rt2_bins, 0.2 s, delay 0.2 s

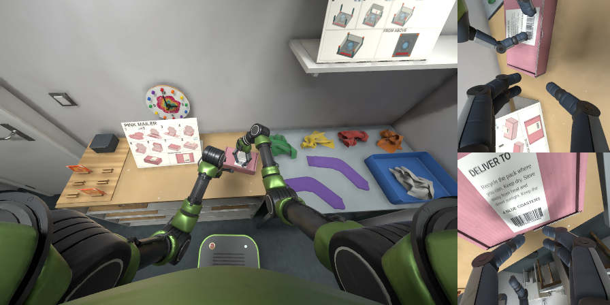R 558 -64 898, -38 10 -92, -52 -85 12, 28, tips 0 -23 145, 12 22 146, -12 22 147. L 512 47 941, 59 -15 -79, -77 19 -61, 40, tips 0 29 145, 12 -28 146, -12 -28 146. Base. Camera 105 1 1686, 55 1 -83, 1 -100 0

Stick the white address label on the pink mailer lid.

0 119 101 147 128 128 128 155 128 128 128 128 128 128 128 128 128 128 128 128 128 128 128 175 128 128 128 128 128 128 128 128 128 128 128 128
